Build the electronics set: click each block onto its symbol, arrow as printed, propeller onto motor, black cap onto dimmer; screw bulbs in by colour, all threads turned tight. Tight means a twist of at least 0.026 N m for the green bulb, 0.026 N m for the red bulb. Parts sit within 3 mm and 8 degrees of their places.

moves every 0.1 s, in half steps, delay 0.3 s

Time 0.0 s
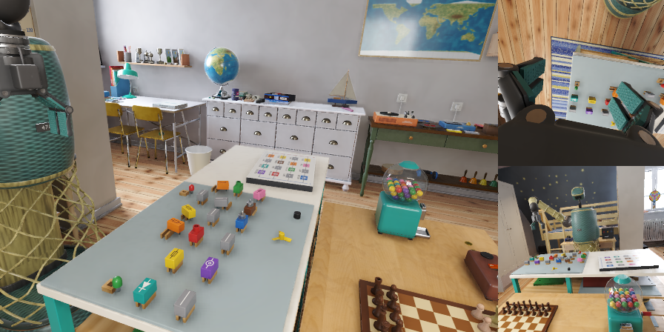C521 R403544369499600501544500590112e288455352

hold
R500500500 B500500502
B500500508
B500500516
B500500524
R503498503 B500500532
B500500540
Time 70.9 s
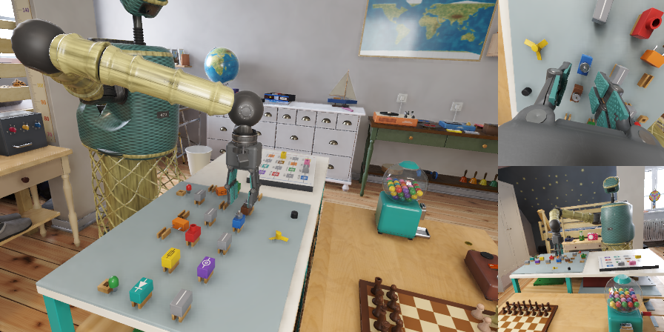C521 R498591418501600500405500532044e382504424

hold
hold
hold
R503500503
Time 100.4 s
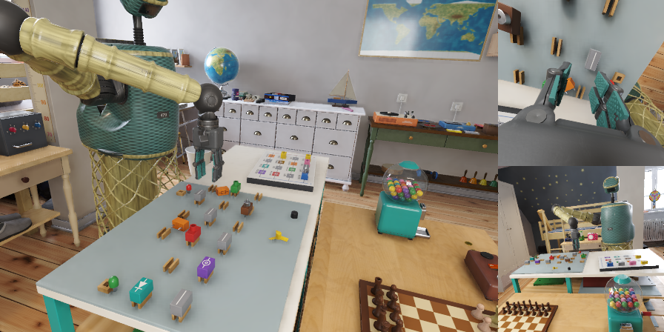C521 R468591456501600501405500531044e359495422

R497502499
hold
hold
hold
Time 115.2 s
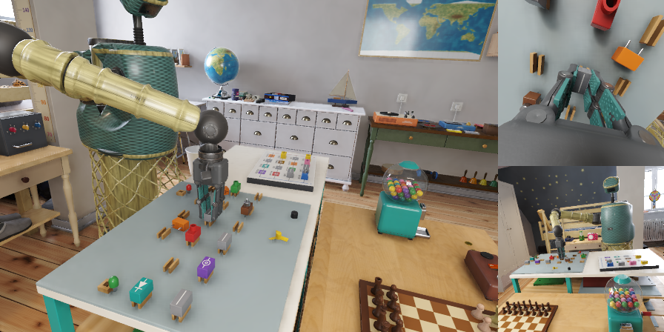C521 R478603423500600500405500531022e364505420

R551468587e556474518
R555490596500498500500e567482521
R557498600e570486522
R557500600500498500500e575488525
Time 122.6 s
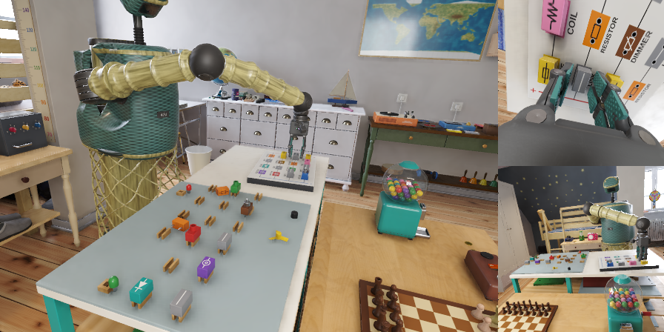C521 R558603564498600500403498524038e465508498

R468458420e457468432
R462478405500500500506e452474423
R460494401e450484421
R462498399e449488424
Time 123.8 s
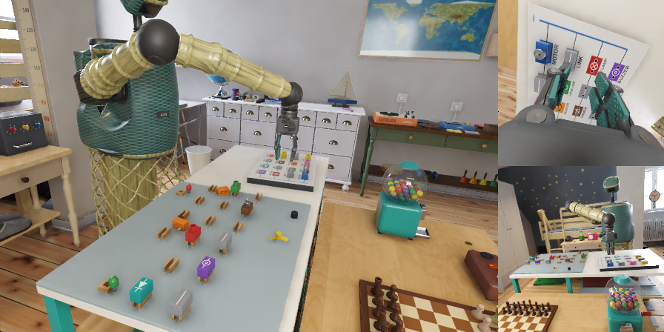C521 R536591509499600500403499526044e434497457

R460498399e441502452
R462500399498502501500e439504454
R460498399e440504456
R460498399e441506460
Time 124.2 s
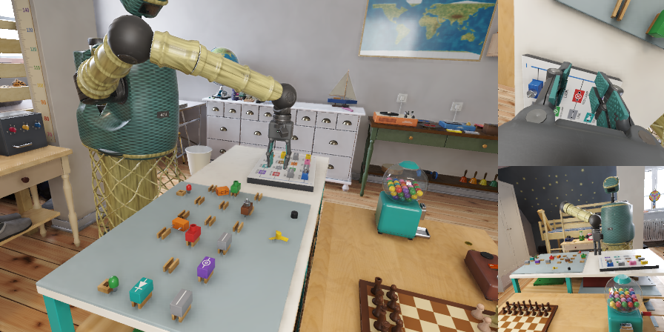C521 R527591487500600500404499527044e421497445

R460500399500502500500e440506462
R460500399e443508466
R460498401e444508468
R460498401e447510471
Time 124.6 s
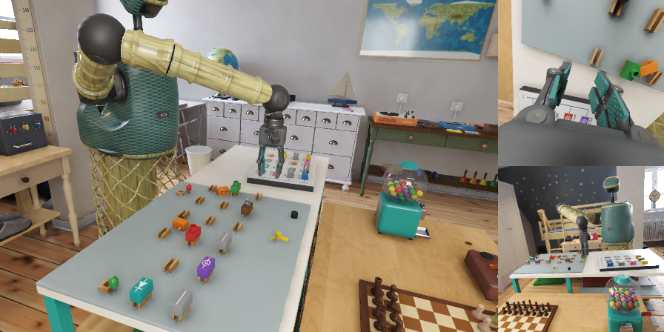C521 R520591468500600500404500527044e411498438

R462500399498502501500e450510474
R461500397e450510476
R460500399500502500500e453512477
R460500399500502500500e454512479
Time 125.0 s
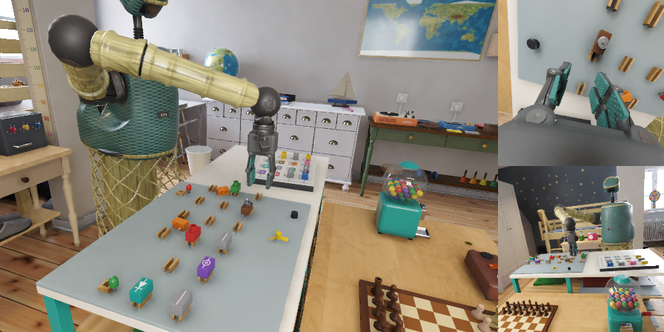C521 R511591446500600500404500528044e398500431

R460500401e457512482
R460498401498502501500e459514484
R460500401e462516485
R460500401e469514487
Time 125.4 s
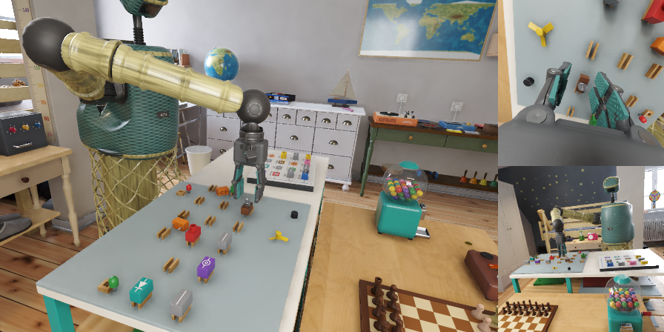C521 R501591421500600500404500530044e384503425

R466504412e472514490
R473504429
R480506452
R489506472
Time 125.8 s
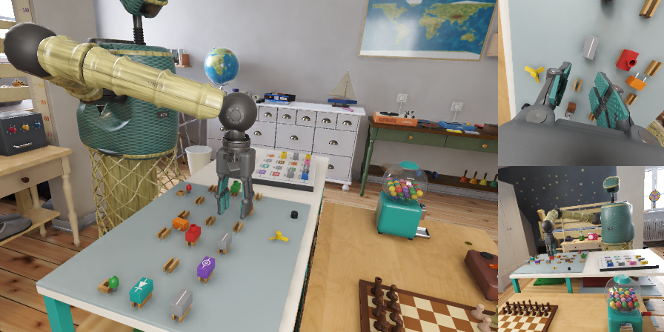C521 R493591402500600500405500530044e379506423

R496506489498502501500
hold
hold
hold
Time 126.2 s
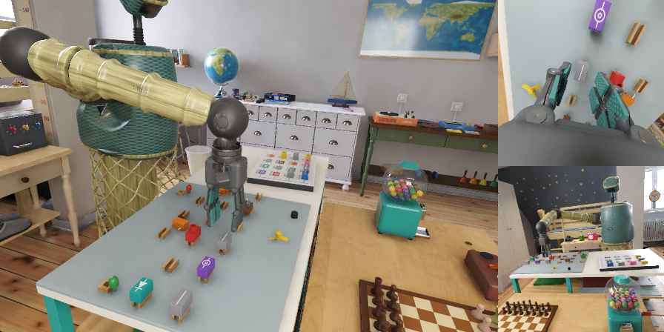C521 R489593392500600500405500530044e376508421

hold
R501498504
R504498505
hold
hold
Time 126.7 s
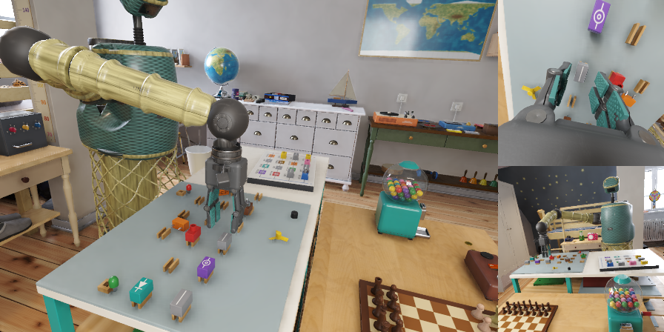C521 R490593392499600499405500531044e376508421

hold
R498518501501498497500
R498536501
R500546500
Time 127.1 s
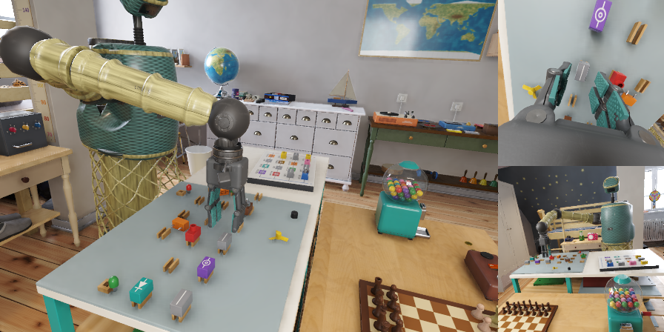C521 R490593393499600499405500531044e377508422

R503544501e505524496
R499532503e503522495
R498518501
hold
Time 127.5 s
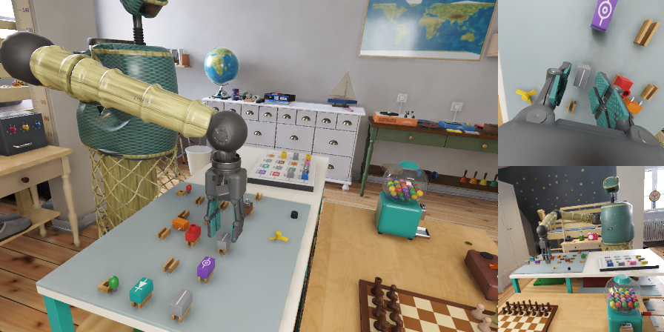C521 R490602393500600500405500530044e377512421

R501502502
R501498502500500500460
R500498500500500500460
R500498500500500500460
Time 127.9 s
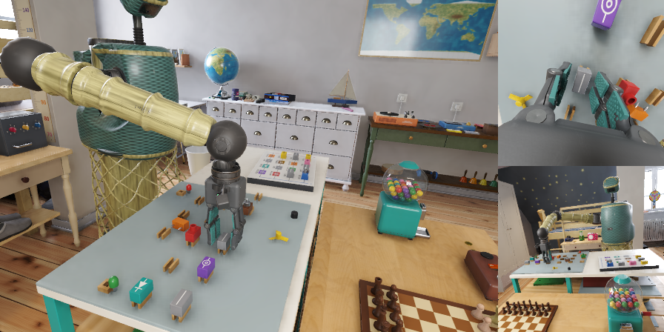C521 R490604393500600500405500530044e377513420

R501500502500500500472
hold
hold
hold
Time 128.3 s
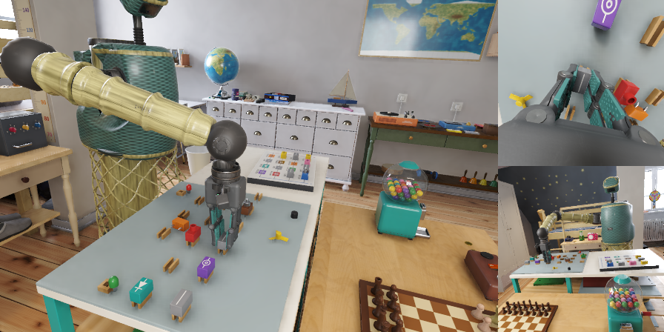C521 R490604393500600500405500530022e377513420

hold
R501482502
R502462506
R505436517
R512422538e496464508
R521432567e503466510
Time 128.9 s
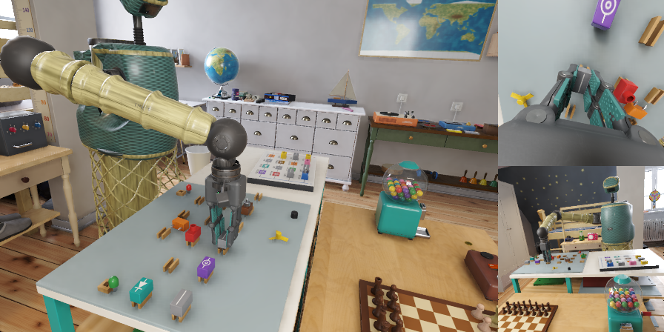C521 R490602393501600500405500530022e377512421

R528460590e514474510
R535484602e525478513
R535494604500498500500e530480514
R534498607e534484514
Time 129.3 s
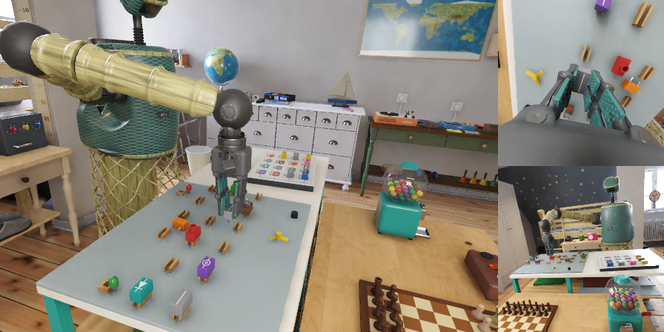C521 R493588403501600500405501530022e376505422

R534498607e538486515
R536500606503498501500e543488518
R536500606e546486521
R536500608500498500500e547486523
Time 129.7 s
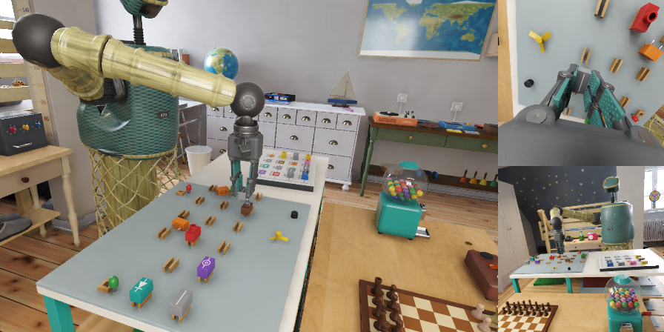C521 R501587426501600499404501529022e382501425

R536498606e550488524
R533500605500498500500e553488527
R533500605e553488529
R536500606502498499500e556488532
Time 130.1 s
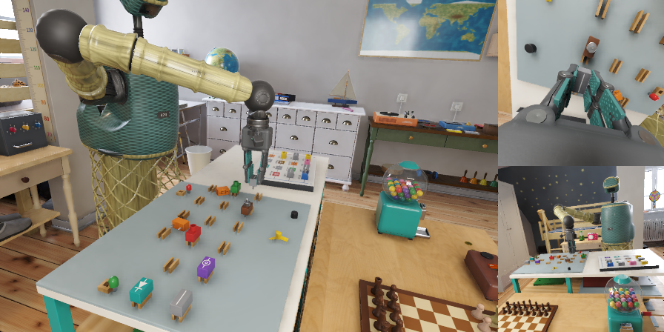C521 R508587449500600499404500528022e393497430

R536498606e560490536
R534500607e558490538
R534500607500498500500e559492542
R534498607e563494545
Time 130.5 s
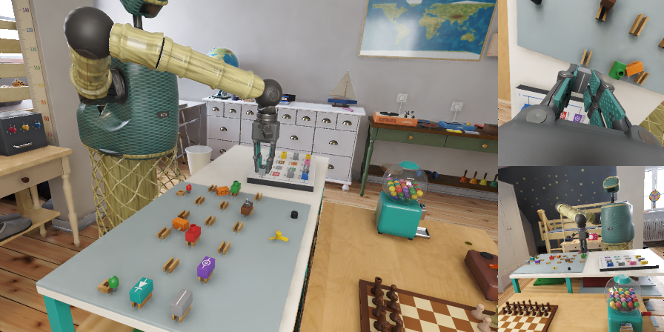C521 R516587472500600500404500527022e405495436

R533498605e561494546
R533500603e559494548
R533502605500498500500e561498554
R534504607e562500558
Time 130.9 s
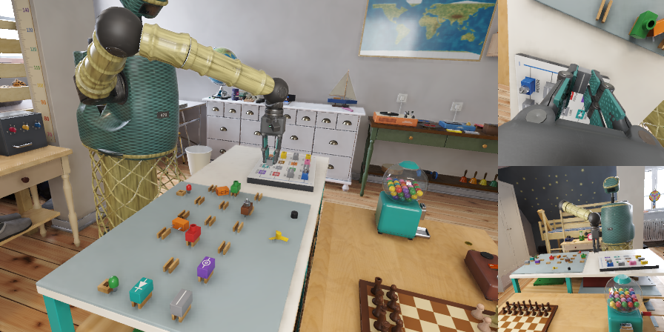C521 R525587498500600499403500526022e422492448

R535508604502498499500e560502558
R530520587e554510550
R521532567e544518539
R513532540499498498500e528518523
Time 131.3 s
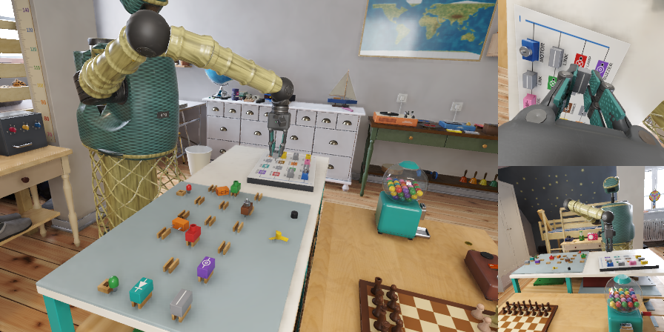C521 R531587518499600499403500525022e432492457

R505526517
R500514506
hold
R500500500
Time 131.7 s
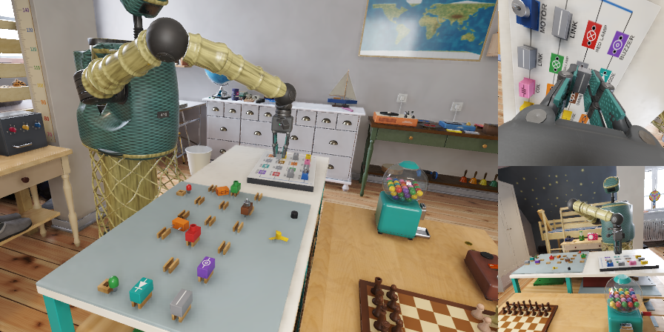C521 R535593531500600499403500524022e442495466

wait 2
R499500498
R499500496
R499500496
hold
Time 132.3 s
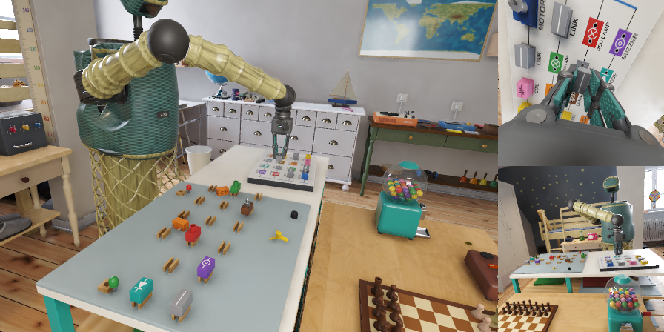C521 R535595531500600499403500524022e442496467

hold
hold
hold
hold
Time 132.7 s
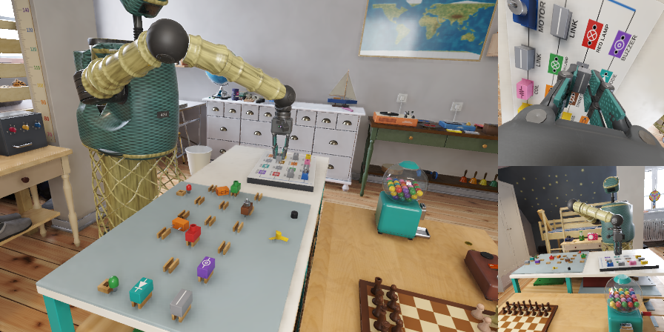C521 R535595530500600499403500524022e442496466

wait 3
R499498503
hold
R501500504
hold
hold
R502510499502502499500
R504520499503502501500
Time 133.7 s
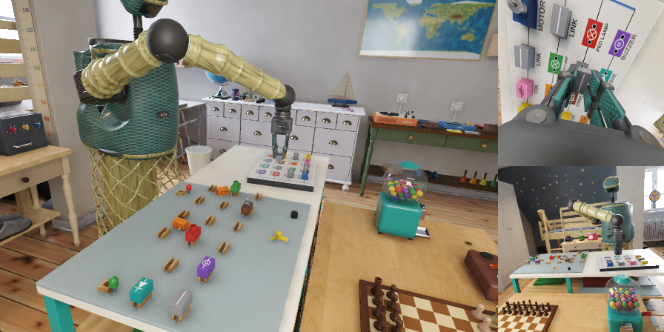C521 R535595531500600499403500524022e442495467

R503526501
R501524502
R500522500e503516497
R500522500e503518495
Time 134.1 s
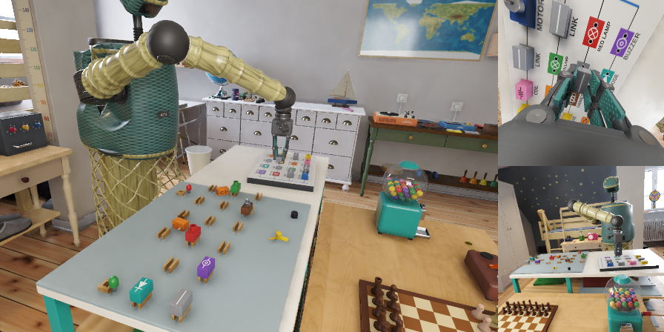C521 R536597531500600500403500525022e443497467

R500530500
R500538500
R501540502
R503550501
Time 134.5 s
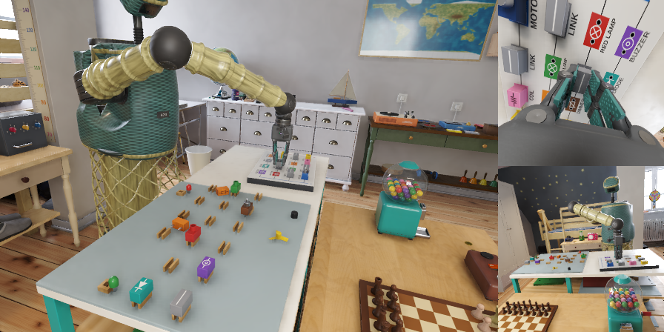C521 R536603531499600500403499525022e445501467

R501552502
R501550502
R501534502e503520497
R501518502e501514496
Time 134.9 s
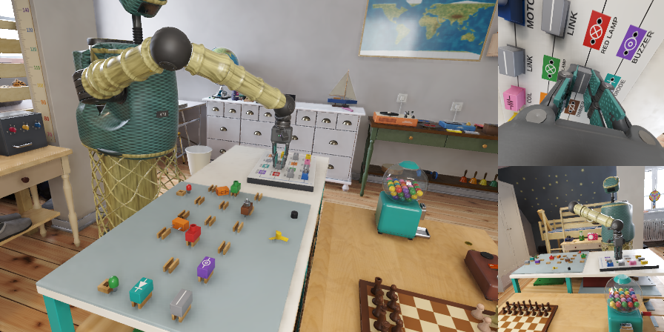C521 R536604531500600500403500525022e445501467

R501514502
hold
hold
R500502500
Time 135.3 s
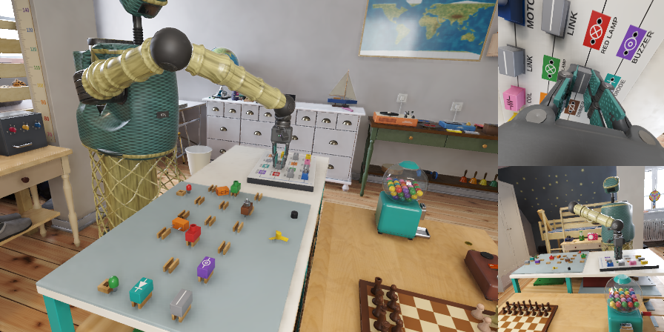C521 R536604531500600500403500525022e445501467

R500494500
hold
hold
hold
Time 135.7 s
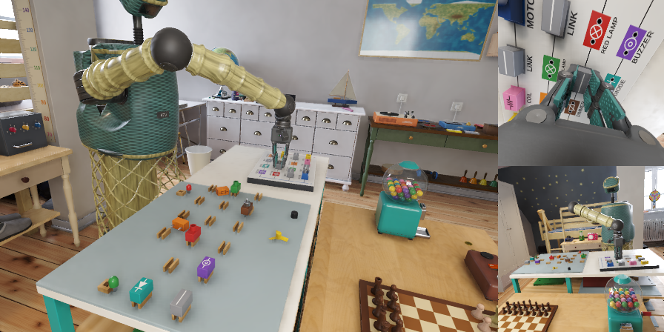C521 R536604531500600500403500525022e445501467

R500496500502500499516
hold
hold
R500500500
hold
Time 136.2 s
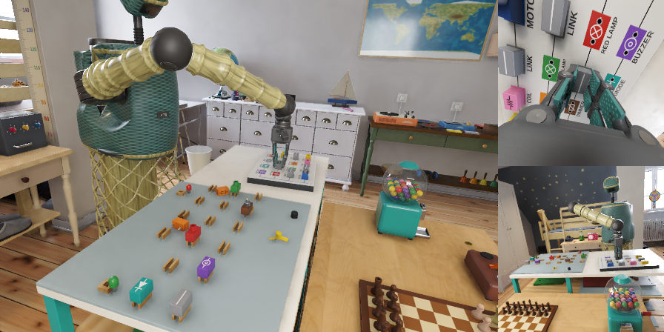C521 R536604531500600500403500525024e444500467

hold
R501500502
hold
R501492502
R498476501
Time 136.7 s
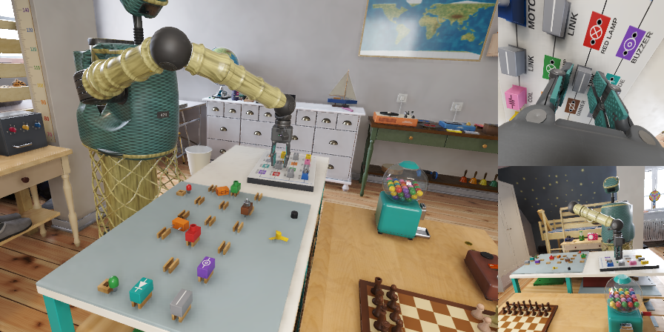C521 R536603531500600501403500525038e444500466

R491458486e484480488
R482444462e466472473
R469448436e449470457
R459470417e438482444
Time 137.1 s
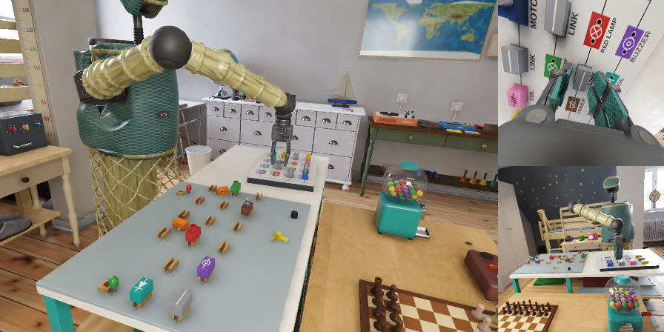C521 R536601531500600501403500525038e444499467

R453488406501502502506e435492439
R452498402e433498440
R453500404e432500444
R451500404498502501500e431500446
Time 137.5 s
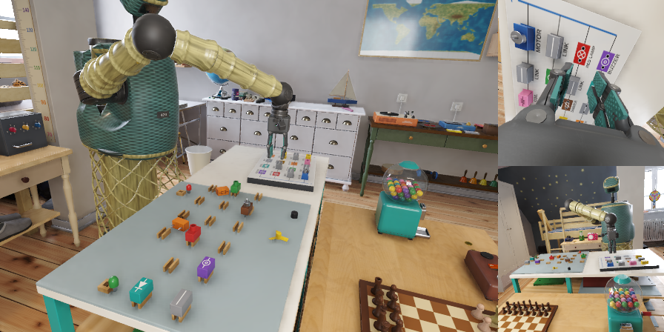C521 R530591519500600501403500525038e433494458

R450500402e429500449
R450500402e428502451
R452498402500502500500e427506454
R453498404e428506460
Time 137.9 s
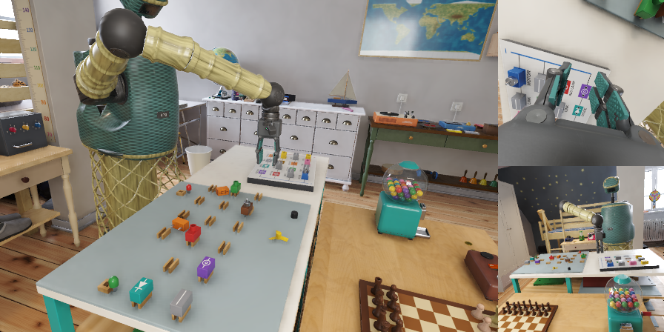C521 R519591497500600501403500526044e418493445

R453500404e432508463
R453500404498502501500e433508467
R453500404e432508469
R453500404e432510471
